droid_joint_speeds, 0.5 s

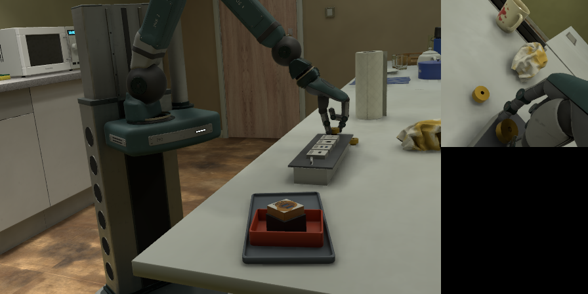R joints -39 18 122 3 0, 451 331 59, 0 0 -100, 78 62 0, 1, tips 1 36 124, 29 61 126, 7 43 70. Torso joints 470. Base. Camera 1216 -566 318, -80 55 -24, 58 81 -8

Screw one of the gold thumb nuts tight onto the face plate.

[0.00, 0.00, 0.00, 0.00, 0.00, 1.00, 0.012, -0.001, -0.004, -0.012, 0.003, -0.001, 0.000, 0.000, 0.000, 0.000, 0.000, 0.000, 0.000]
